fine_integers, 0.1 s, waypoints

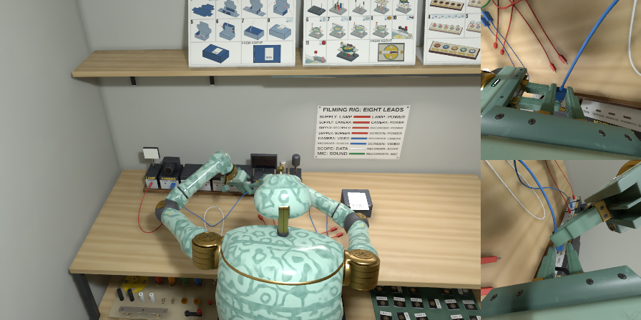R 608 186 142, 31 87 -39, 15 36 92, 21. L 584 205 144, 21 -46 -86, 36 86 -37, 19. Base. Camera -769 -91 1262, 80 19 -57, 20 -98 -4
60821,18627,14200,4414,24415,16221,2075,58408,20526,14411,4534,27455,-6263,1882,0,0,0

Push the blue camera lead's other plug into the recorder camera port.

59248,13977,15953,4397,24414,16228,2075,58738,21092,14242,4526,27593,-6189,0,26,12,-8
